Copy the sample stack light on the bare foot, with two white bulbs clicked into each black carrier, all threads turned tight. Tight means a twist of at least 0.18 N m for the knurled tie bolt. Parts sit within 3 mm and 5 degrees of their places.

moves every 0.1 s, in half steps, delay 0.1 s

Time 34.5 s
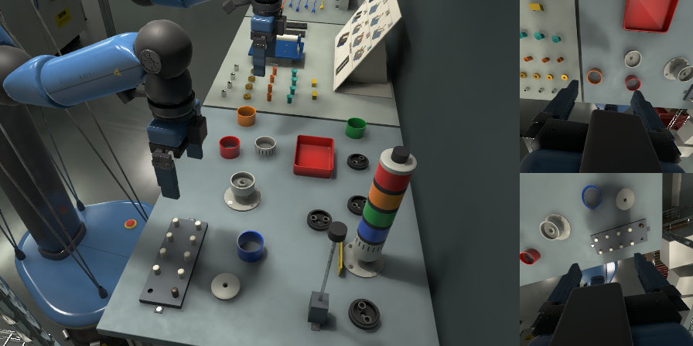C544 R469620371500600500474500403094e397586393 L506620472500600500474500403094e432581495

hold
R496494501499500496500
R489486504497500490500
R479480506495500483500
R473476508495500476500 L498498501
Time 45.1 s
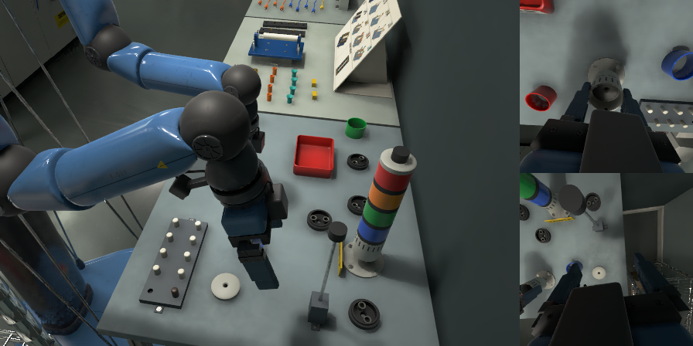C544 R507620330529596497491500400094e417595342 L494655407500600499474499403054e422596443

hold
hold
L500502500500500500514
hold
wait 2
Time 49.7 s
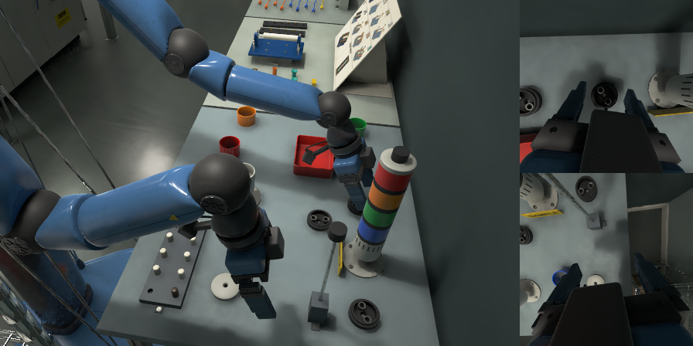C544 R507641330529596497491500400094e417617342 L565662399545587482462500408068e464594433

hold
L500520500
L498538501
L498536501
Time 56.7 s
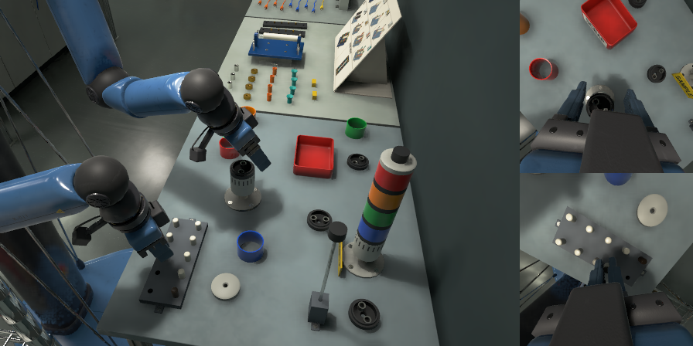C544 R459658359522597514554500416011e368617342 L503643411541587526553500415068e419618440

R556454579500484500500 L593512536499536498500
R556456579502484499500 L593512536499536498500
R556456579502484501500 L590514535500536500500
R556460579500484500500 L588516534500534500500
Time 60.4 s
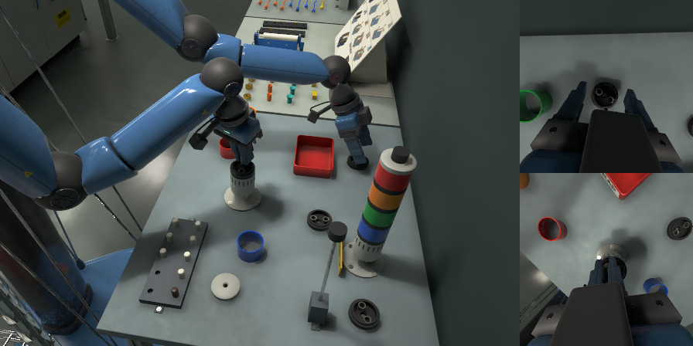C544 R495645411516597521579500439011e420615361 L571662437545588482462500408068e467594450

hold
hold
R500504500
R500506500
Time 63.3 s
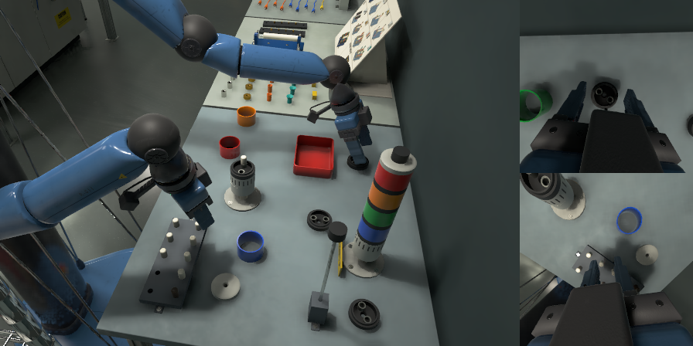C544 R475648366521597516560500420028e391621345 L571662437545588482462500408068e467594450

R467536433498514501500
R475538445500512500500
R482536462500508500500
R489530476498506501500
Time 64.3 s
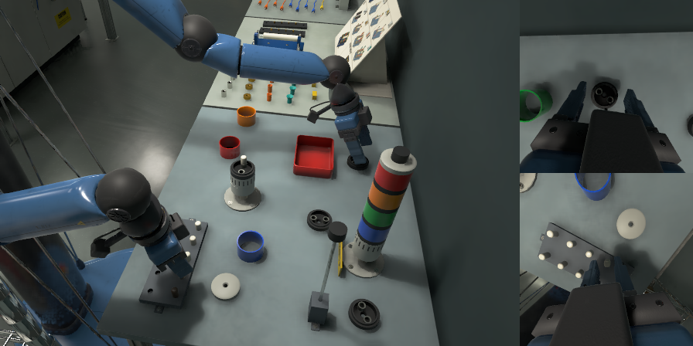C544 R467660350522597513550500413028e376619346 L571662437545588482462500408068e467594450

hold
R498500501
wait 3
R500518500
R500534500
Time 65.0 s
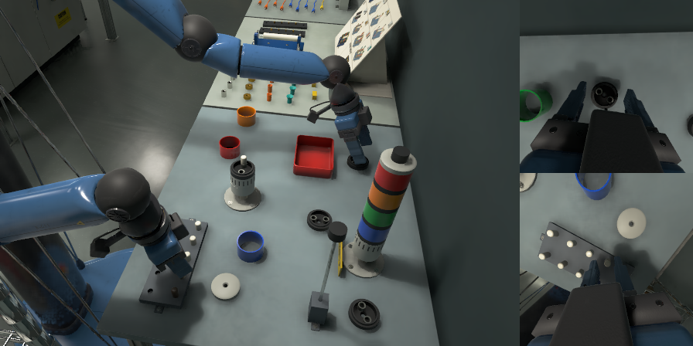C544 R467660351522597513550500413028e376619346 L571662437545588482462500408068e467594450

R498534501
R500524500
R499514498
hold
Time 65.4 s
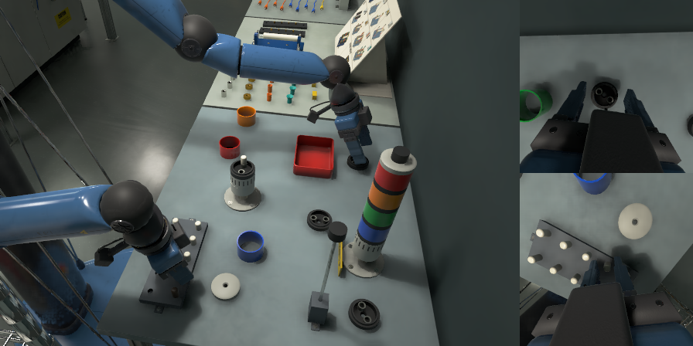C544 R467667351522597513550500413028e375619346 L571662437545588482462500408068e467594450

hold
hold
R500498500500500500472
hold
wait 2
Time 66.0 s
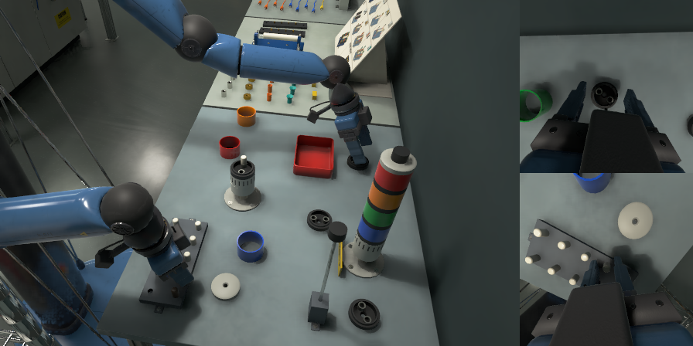C544 R467667350522597513550500413028e374619346 L571662437545588482462500408068e467594450

hold
hold
hold
hold
R500492500
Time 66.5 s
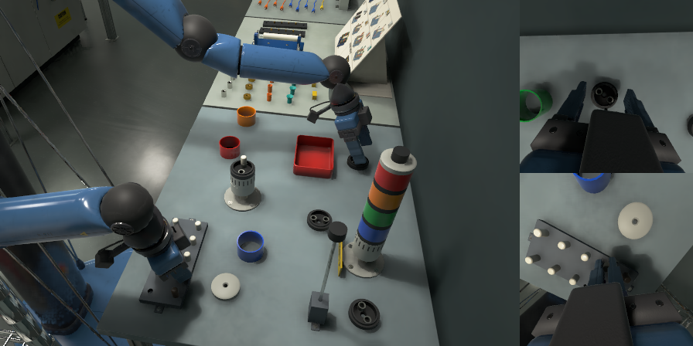C544 R467667350522597513550500413011e374619346 L571662437545588482462500408068e467594450

R500480500
R506468513500498500500
R516460533500492500500
R527454552500486500500
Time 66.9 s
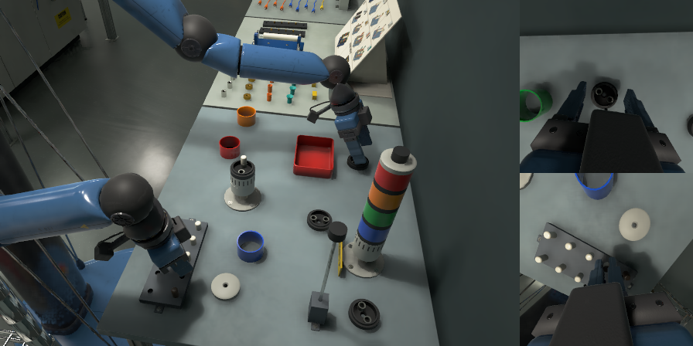C544 R468662352522597513551500414011e376619345 L571662437545588482462500408068e467594450

R536452570500484500500
R540454582500482500500
R543454585502482501500
R543456585502482501500
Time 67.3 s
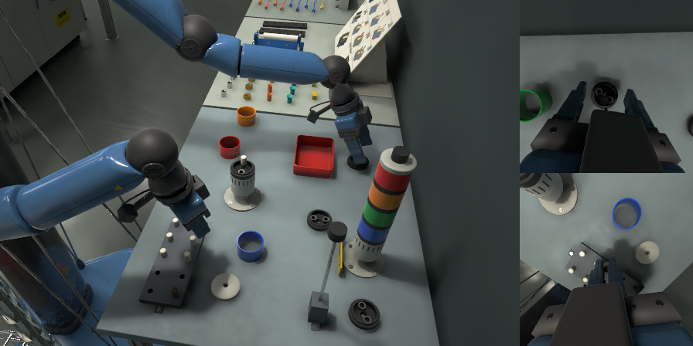C544 R476652369520597515562499421011e388620344 L571662437545588482462500408068e467594450

R543458585500482500500
R544460587500482500500
R545462586502482499500
R542466581502484499500
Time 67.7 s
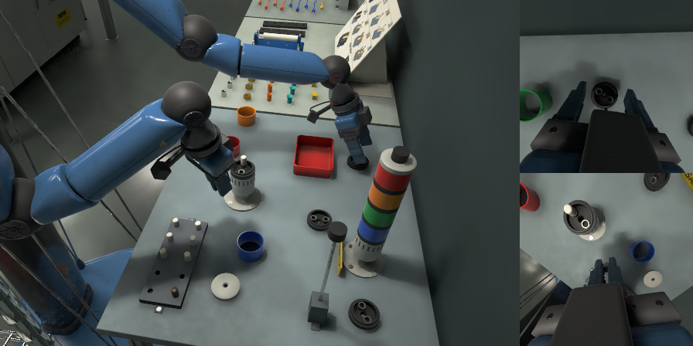C544 R486642388518597518572500430011e406620350 L571662437545588482462500408068e467594450

R537472574500486500500
R528488556500488500500
R517508535502492499500
R509514516502496499500
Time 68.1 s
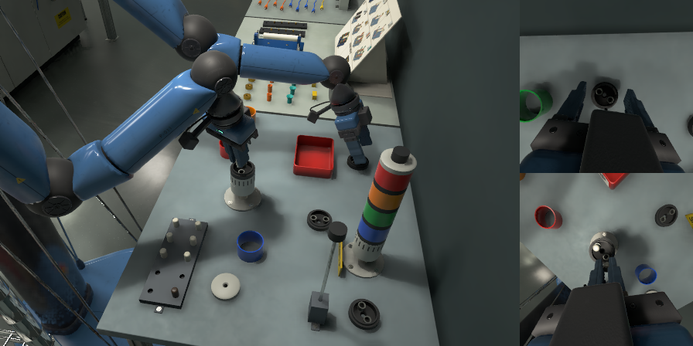C544 R493639402516597519579500438011e419616358 L571662437545588482462500408068e467594450

hold
hold
hold
hold
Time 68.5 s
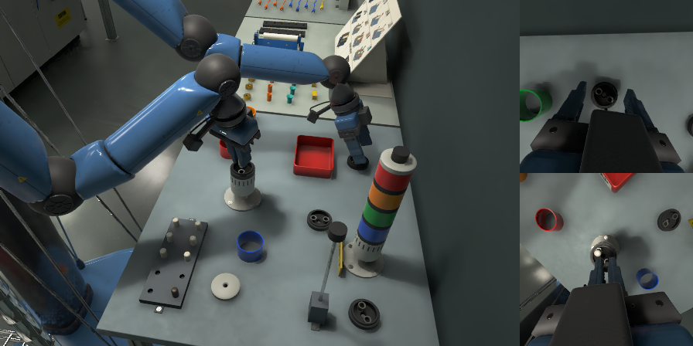C544 R494640404516597520579500439011e420615359 L571662437545588482462500408068e467594450

R500510500
R500518500
R500520500
R498520501
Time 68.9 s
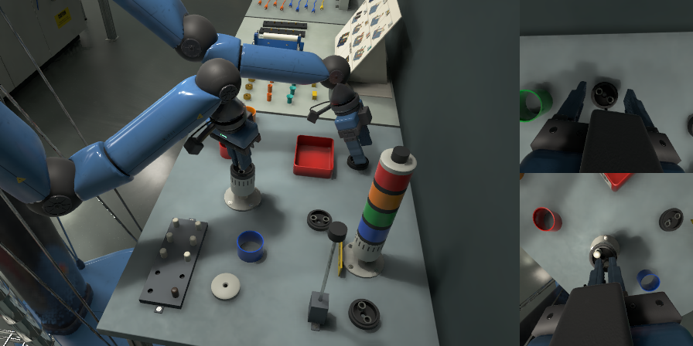C544 R494643404515597520579500439011e419616358 L571662437545588482462500408068e467594450

R498520501
R500518500
R500516500
R500522500
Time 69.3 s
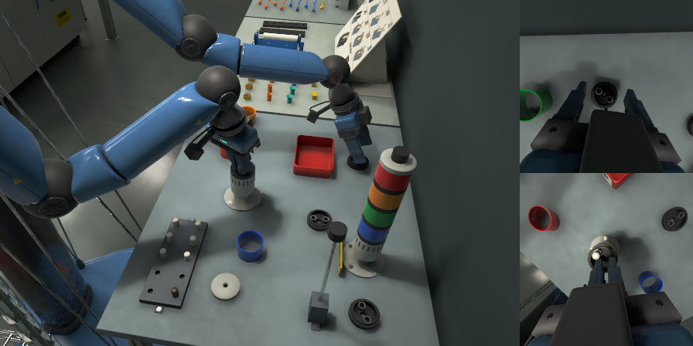C544 R494645404516597521579500439011e418616358 L571662437545588482462500408068e467593450

hold
R500518500
R500508500
R499498498
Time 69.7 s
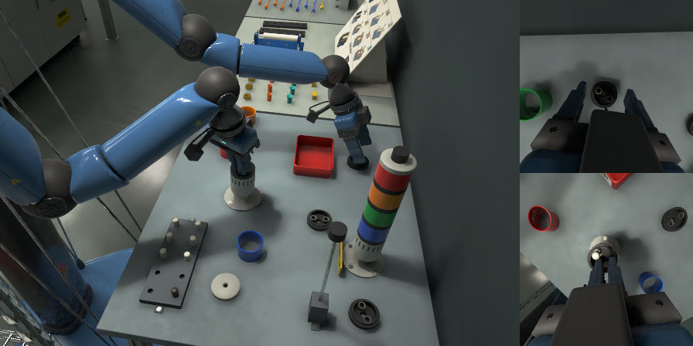C544 R494646404516597521579500439011e418616358 L571662437545588482462500408068e467593450

R499496498
hold
R498496501
R498496501
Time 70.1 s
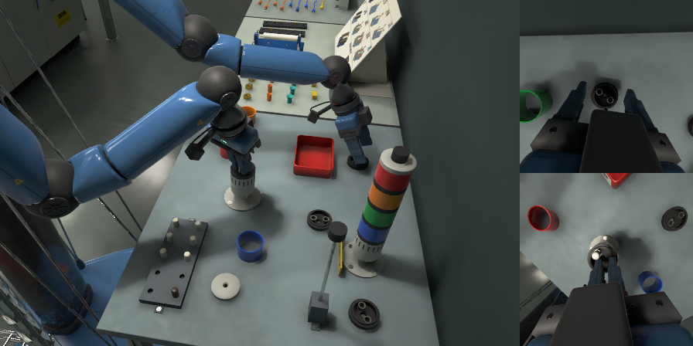C544 R494645404515597520579500439011e418616358 L571662437545588482462500408068e467594450

hold
hold
hold
R500502500
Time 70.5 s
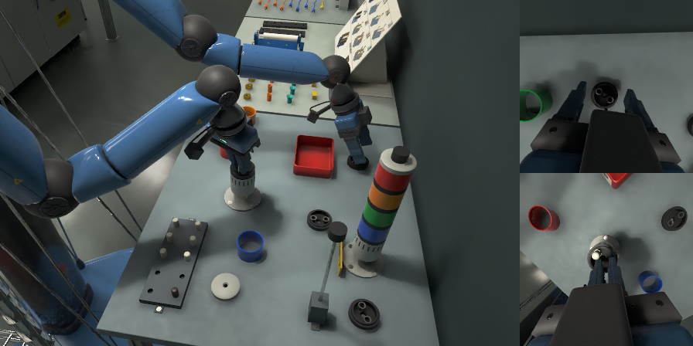C544 R494645404515597520579500439011e418616358 L571662437545588482462500408068e467594450

R500506500
hold
hold
hold
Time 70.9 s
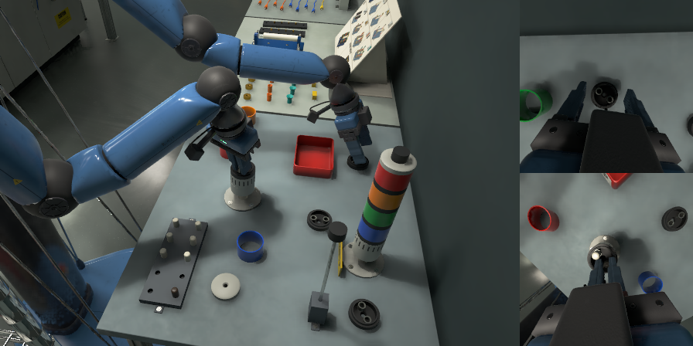C544 R494646404516597520579500439011e418616358 L571662437545588482462500408068e467594450

R498502501498500501540
R498502501498500501540
R500502500500500500540
R500500500500500500540
R500500500500500500533
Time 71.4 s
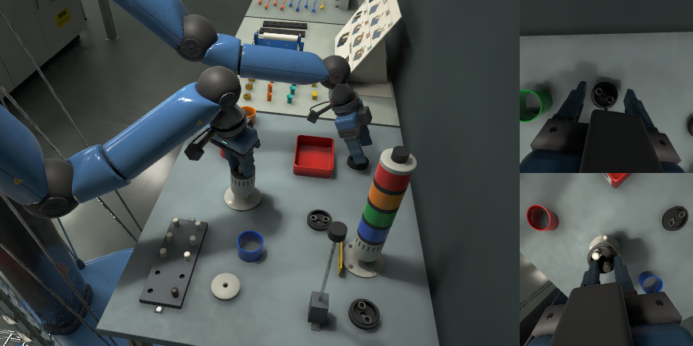C544 R494646404516597520579500439036e418616358 L571662437545588482462500408068e467594450

hold
hold
hold
R498496499
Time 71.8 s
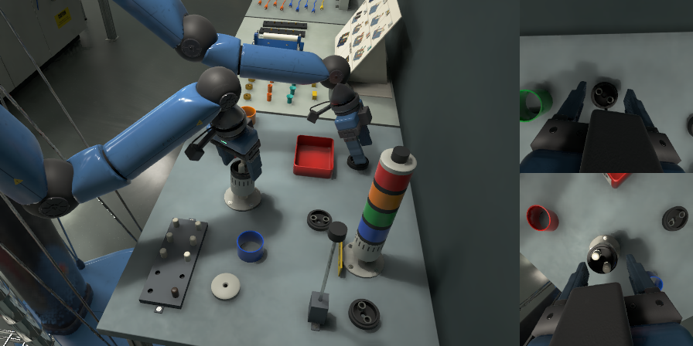C544 R494646404516597520579500439069e418616358 L571662437545588482462500408068e467594450

R498480499
R501464498
R505462482500504500500
R507470462500510500500
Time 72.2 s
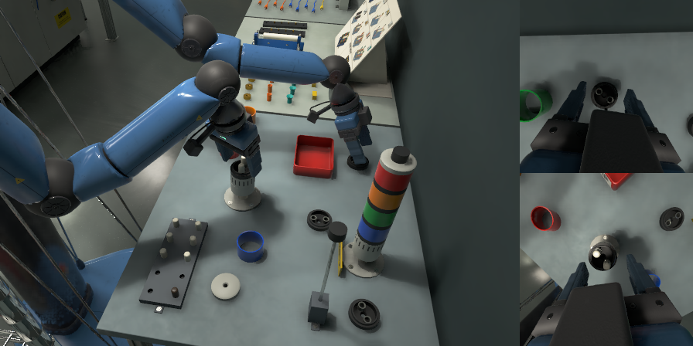C544 R494642403516597520579500439069e419616358 L571662437545588482462500408068e467594450

R510488438500516500500
R513506421500520500500
R514520416500522500500
R515530418500522500500
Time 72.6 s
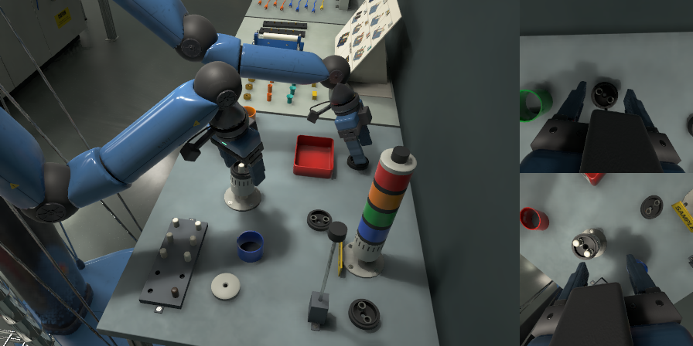C544 R496639391518597518572500430069e418616355 L571662437545588482462500408068e467594450

R512542423500522500500
R510550432500522500500
R507554450500520500500
R506554465499516498500
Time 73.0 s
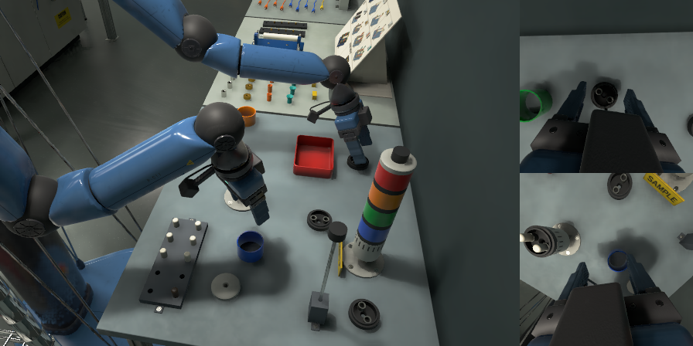C544 R499648374520597516559501419069e414618349 L571662437545588482462500408068e467594450

R502548480498512499500
R501536491498510501500
R501518498
R500504500
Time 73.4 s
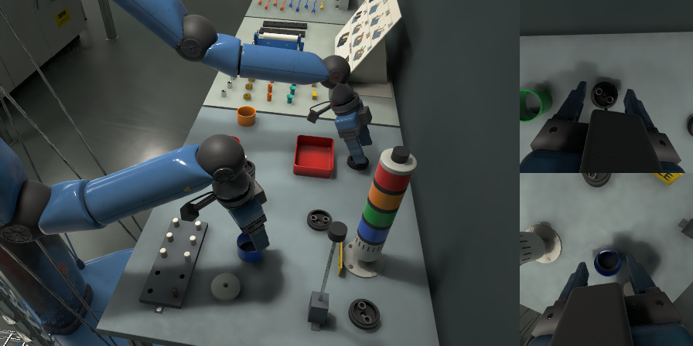C544 R500659368522597513550500414069e410619348 L571662437545588482462500408068e467594450

hold
hold
R498526501
R498550501
R500548500
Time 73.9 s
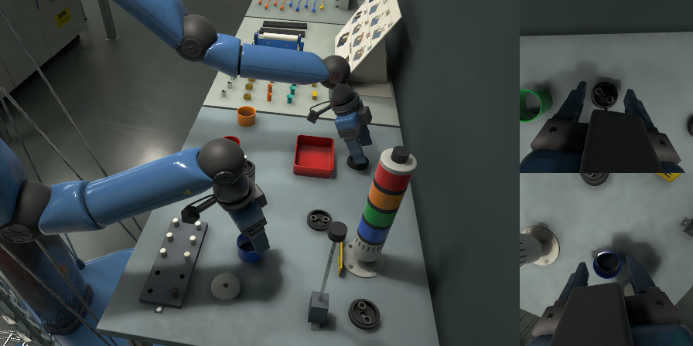C544 R500661368522597513550500413069e410619348 L571662437545588482462500408068e467594450

R500532500
R500516500
hold
hold
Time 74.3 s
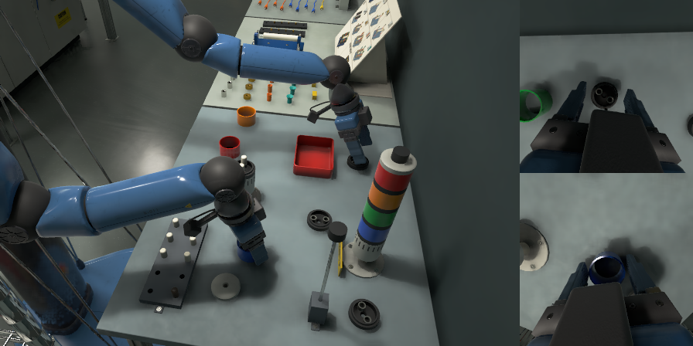C544 R500669368522597513550500413069e409619348 L571662437545588482462500408068e467594450

R500498500499500498482
hold
hold
hold
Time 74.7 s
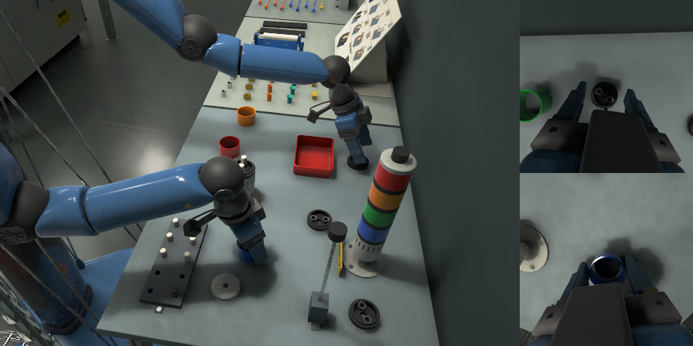C544 R500669368523597512550499413057e409619348 L571662437545588482462500408068e467594450

hold
hold
R498498501502500499494
R498488501
R500476500
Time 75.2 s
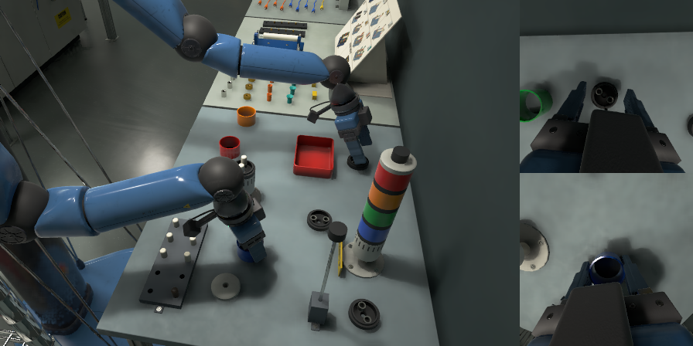C544 R500669368523596513550500413055e408619348 L571662437545588482462500408068e467594450

R500458506
R498440515
R496428528499500502500
R495424544
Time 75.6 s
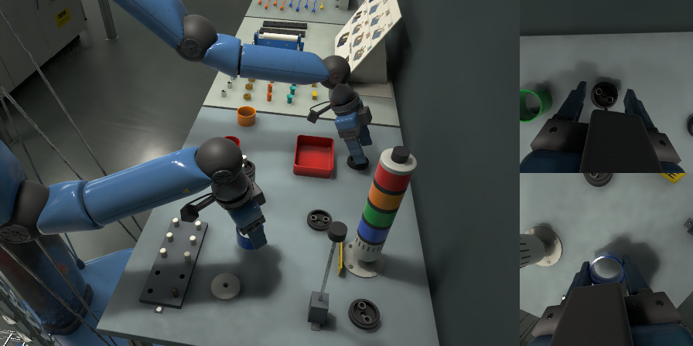C544 R500658371523596513550500413055e409619348 L571662437545588482462500408068e467594450

R492424555
R492428563
R490436570
R489442574
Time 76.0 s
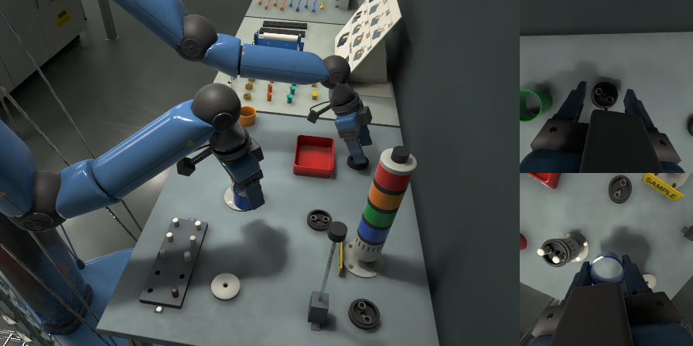C544 R498642384522597512550500413055e415617352 L571662437545588482462500408068e467594450

R491448578
R491456580
R491478574
R492502561
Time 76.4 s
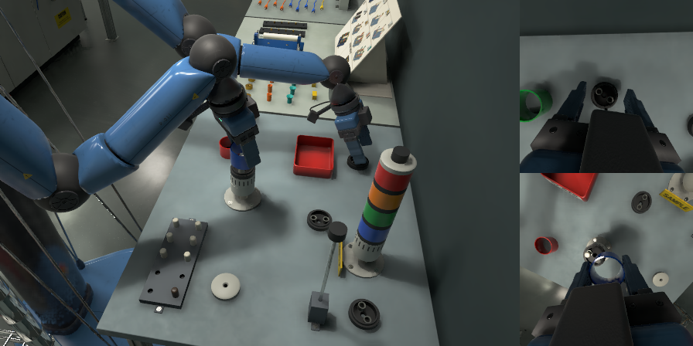C544 R496631401522597512550500413055e421615360 L571662437545588482462500408068e467594450

R494522535
R497530509
R499520498
R499508498
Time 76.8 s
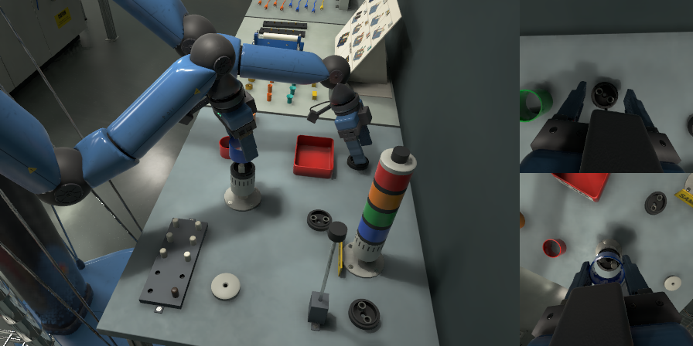C544 R495636407522597512550500413055e421614363 L571662437545588482462500408068e467594450

hold
hold
R500508500 L498518501
R502520499 L498536499
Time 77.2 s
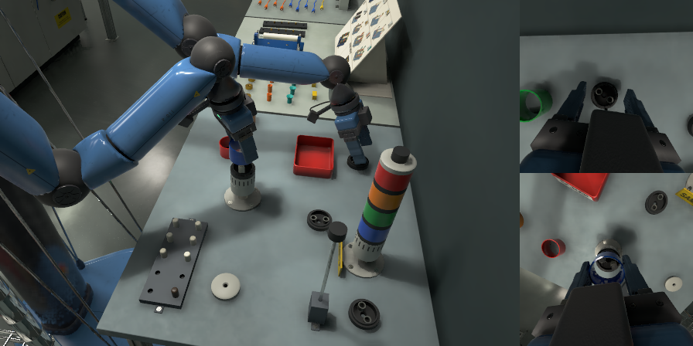C544 R495637407522597513550500413055e421614362 L571663437545588482462500408068e467594450

R502526499 L499534498
R500528500 L502524499
R498524501 L500512500
R498516501
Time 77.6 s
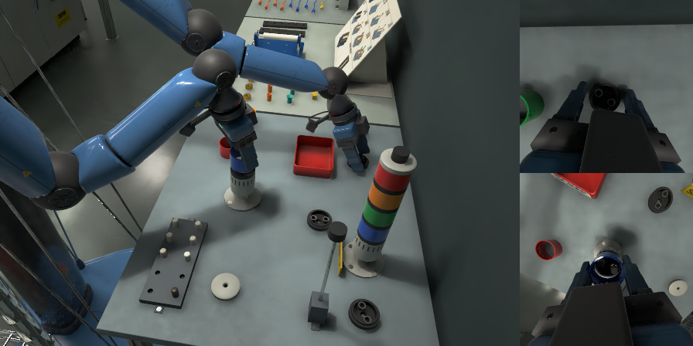C544 R495643407522597513550500413055e419615361 L571670437544588482462500408068e470590450

R498512501
R500508500
L500500500
R499502498500500500500
